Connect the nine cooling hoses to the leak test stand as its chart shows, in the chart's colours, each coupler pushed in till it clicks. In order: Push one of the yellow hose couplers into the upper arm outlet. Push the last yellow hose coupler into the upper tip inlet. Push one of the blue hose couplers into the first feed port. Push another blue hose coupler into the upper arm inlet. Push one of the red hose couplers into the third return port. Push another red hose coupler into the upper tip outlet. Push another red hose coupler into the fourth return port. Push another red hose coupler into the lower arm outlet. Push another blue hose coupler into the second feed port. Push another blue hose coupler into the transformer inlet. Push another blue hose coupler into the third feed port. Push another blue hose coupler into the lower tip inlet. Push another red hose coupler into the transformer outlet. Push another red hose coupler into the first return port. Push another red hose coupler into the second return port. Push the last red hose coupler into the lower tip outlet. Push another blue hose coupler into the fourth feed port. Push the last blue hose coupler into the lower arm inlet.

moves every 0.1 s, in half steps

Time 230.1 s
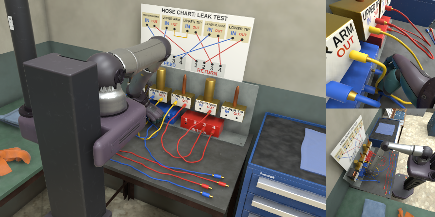C528 R502696578509588546586516452002t516534606i519558608m507545563r490543556l478542551e499580516

R503496508503502499500t504523485i505477484
R506494513509506495500t504524484i505476483
R508494518516508491500t505524484
R507494520520508488500
R509494521520508488500
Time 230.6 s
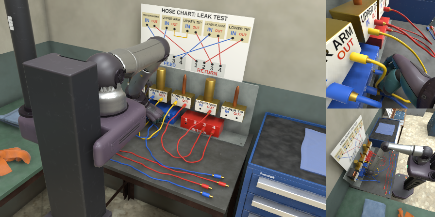C528 R502695579514585551585516450002t515535606i518558608m507545563r490543556l478542551e497581516

R508494518517508490500
R510492519
R510492519505504498500
R510490517500504500500
R512492518497502503500
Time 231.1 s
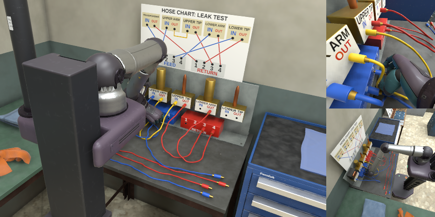C528 R503696580519581555584516448002t514535606i518559608m507545563r490543556l478542551e495582517

R512492518494500504500
R512492518493498506500
R514492519491498505500
R513492516491498505500
R513492516
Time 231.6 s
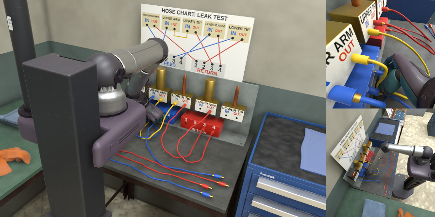C528 R503695580516585551584516448002t514535606i518559608m507545563r490543556l478542551e496582517

hold
hold
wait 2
R510494517
R512494518
R512494518497500501500
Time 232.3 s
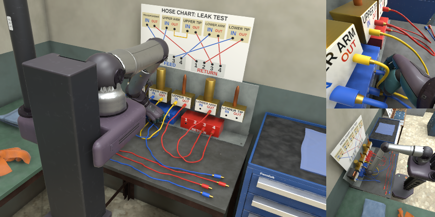C528 R503695580515586549584516448002t513535606i518559608m507545563r490543556l478542551e497582516

R512492518494500504500
R512490520494502504500
R512492520497504503500
R509496516503506499500
R507498514509506495500
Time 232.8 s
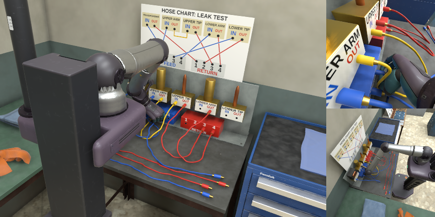C528 R503695581515587547582516445002t513535606i518559608m507545563r490543556l478542551e497582516

R511500515511500494500
R514500514509492495500
R516498515503488499500
R518494516495490502500
R517494517491494505500
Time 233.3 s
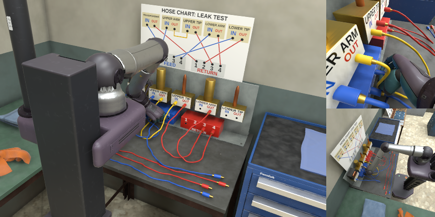C528 R503695581514586550585516449002t514535605i518559608m507545563r490543556l478542551e496582517

R514494519495502502500
hold
R512494518500504500500
hold
hold
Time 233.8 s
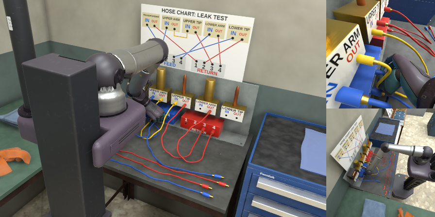C528 R503695581514587548584516447002t513535605i518559608m507545563r490543556l478542551e496582516

hold
R504498501
R506496500503498499500t506517490i504482488m500500502r500499502l500499501
R505496498503496499500t505503497i501496496m500499506r500499504l501498505
R502496494500494500500t503493502i499508499m500497509r500497507l500499506
R503496493t503491501i499509500m500499508r500498508l501498507
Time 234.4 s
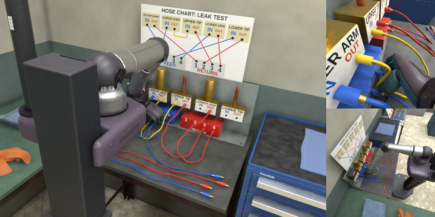C528 R503695581514586549585516449005t515533606i518562607m507543570r490541561l478540556e497581516

R503492493500496500500t504490502i499509501m499500506
R498472488500496500500t503491501i499504501r500501504
R493446486498494499500t504492501r500500503l500500501
R487406478496492499500i500499500r500500501
R486372469493490497500t502495501
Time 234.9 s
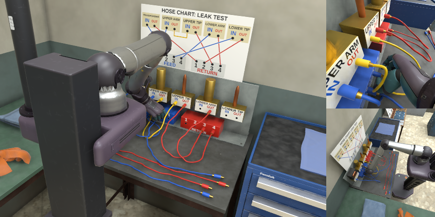C528 R502687578513586549587514452018t518523607i517568608m506543574r490540567l479539559e499575516

R492348454489484496500
R502342436485476494500t501499500
R526370413478464491500t501501500
R548408394470454488500
R566450382465448484500t499503500
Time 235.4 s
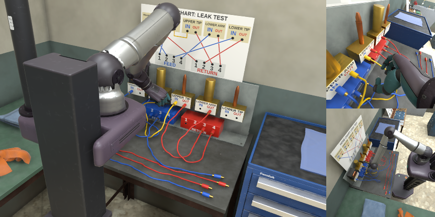C528 R505663564508592539595504470018t519523607i517568608m506543574r490540567l479539559e505548507

R576478377464444483500
R579492376464442483500t498503499e539444440
R579498376464442483500e539450440
R579500376464442483500
R578502378464442483500
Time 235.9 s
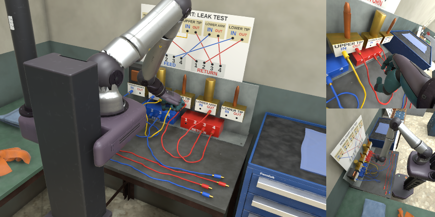C528 R520662541508598519599490509015t517526606i517568608m506543574r490540567l479539559e512536495

R578502378464442483500
R576502377464442483500
R576502377464444483500
R576502377466444482500
R574504377466442482500e538482437
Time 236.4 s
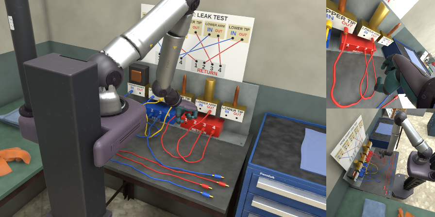C528 R535662517515599500586487549015t517526606i517568608m506543574r490540567l479539559e517530485

R574504377465442484500e539486434
R574504377464442483500e538488431
R574504377464442483500
R574504377464442483500
R574504377464442482500
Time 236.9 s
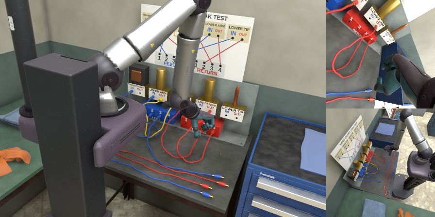C528 R550663493529594484560495580015t517526606i517568608m506543574r490540567l479539559e524527472

R574512377466442482500
R572524382465444484500
R565564405471452486500
R555602436477462489500e567600483
R538626470485476494500
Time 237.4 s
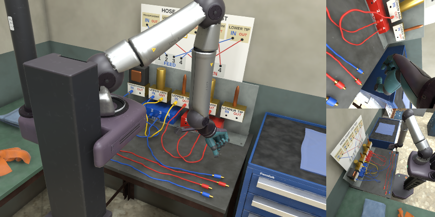C528 R563671475543588478533507594014t517526606i517568608m506543574r490540567l479539559e533534462

R524624494
R510602506
R503574510
R500544506
hold
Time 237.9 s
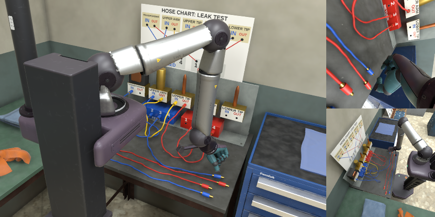C528 R567690475545586478527510596014t517526606i517568608m506543574r490540567l479539559e540553465

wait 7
R497498501
hold
hold
hold
hold
R496504499498498493500
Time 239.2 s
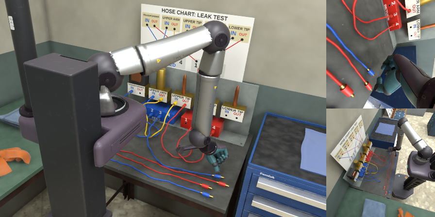C528 R566691475545586478528510596014t517526606i517568608m506543574r490540567l479539559e540554465

R496512500497498486500
R492522503493496474500
R493530506492496467500
R492536503489496461500
R493540502489496463500
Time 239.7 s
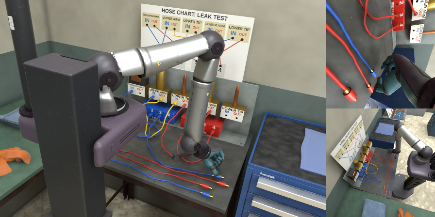C528 R566695476560576475527510596014t517526606i517568608m506543574r490540567l479539559e539563474

R494542500491496468500
R495540502494496476500e492572525
R498530506498492484500
R499518508501488492500
R502508512504484495500
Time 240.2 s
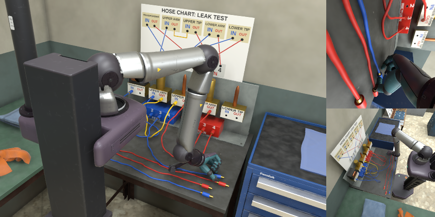C528 R566701477571566476524509597015t517526606i517568608m506543574r490540567l479539559e537576479

R501502513505482498500
hold
hold
Rt501500500
hold
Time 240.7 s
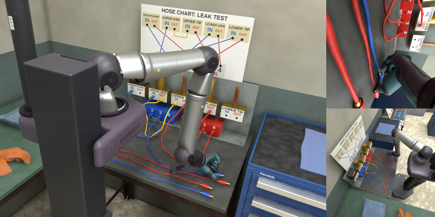C528 R567701479573566482517507598015t517526606i517568608m506543574r490540567l479539559e537577479

hold
R498502499509500499500t501505500i501495500
R498502499516500498500t500505500
Ri500495500
Ri500495500
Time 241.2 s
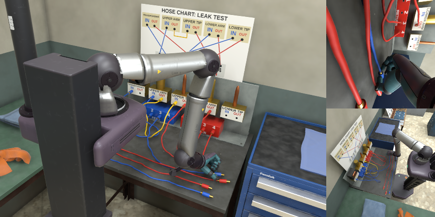C528 R567701479573567486517501599008t516530606i518563608m506543574r490540567l479539559e538579477

Rt501502500i500495500
Rt501502500i501495500
Rt502503500i501495500
Rt501499500i500499500
R499502497t502507497i501492496m500500499r500500498l500500499
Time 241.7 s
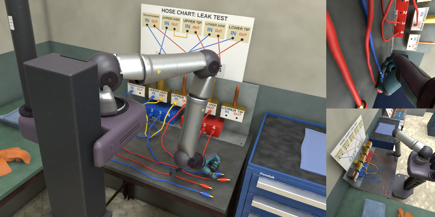C528 R567701479574567487517500599005t516531607i518559609m506543574r490540567l479539559e539579476

Rt503515492i503486491m501500497r500500497l501500497
Rt503520490i504482488r500500497
Rt503519490i504481488m500500497r500500497l501501497
Rm500500497r500500497l501501497
Rt503519489m500500497r500500497
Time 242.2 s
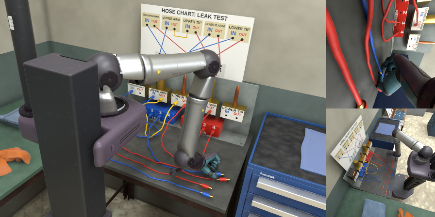C528 R567701479574567487517500599003t517533606i519559609m506543569r490540562l479540555e539580476

Rm500500497r500500497l500500498
hold
R499488497500498500500t503519489i504480487m500500497r500500497l500500498
R499464497500496500500
R499430497500492500500m500500497r500501498l500501498
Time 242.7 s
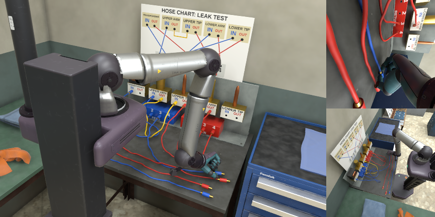C528 R567699479574567488516500599003t517533607i518559609m507543565r491540558l479540552e539578476

R498394499498488499500t502515492i503484490r499501498e494394500
R498378510496478500500t502511495i502488493m500501498l500501499
R502376527493468502500r499501499l500501499
R508396546493460502500t502513494i503486492m500501499r500502499
R510424562491454501500t502515492i504485491m500501499
